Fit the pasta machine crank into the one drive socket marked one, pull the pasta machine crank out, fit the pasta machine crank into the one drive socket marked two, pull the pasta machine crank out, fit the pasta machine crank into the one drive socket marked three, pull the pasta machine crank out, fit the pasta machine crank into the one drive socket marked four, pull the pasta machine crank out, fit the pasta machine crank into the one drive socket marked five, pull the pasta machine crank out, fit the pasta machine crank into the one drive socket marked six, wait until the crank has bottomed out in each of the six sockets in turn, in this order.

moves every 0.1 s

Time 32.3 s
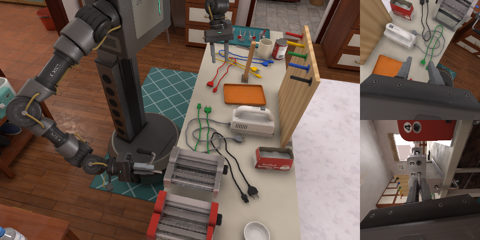C548 R476699370600504492494596472008e371648395 L542651470511586451401508491042e569573550

R498503492454500511500
R499502491453500511500
R499502491453500511500
R498502491454500510500
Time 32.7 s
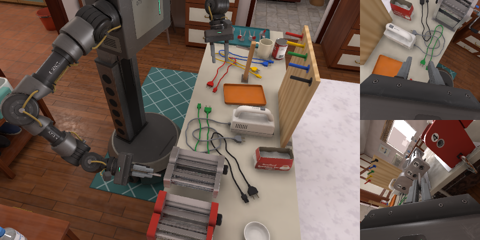C548 R475700367598514486481557420008e372641391 L542651470511586451401508491042e569573550

R497502491454500510500
R497502492460500509500
R498501493468500507500
R499501496479500505500
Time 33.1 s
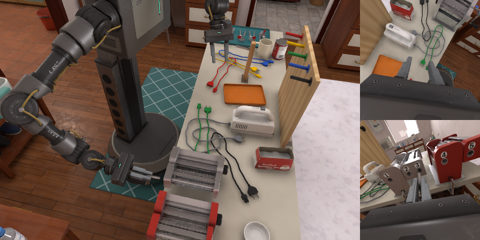C548 R474700364596516478477507403008e373639390 L542651470511586451401508491042e569573550

R499501498488500503500
R500501499
R500501499498500500500
R500501500
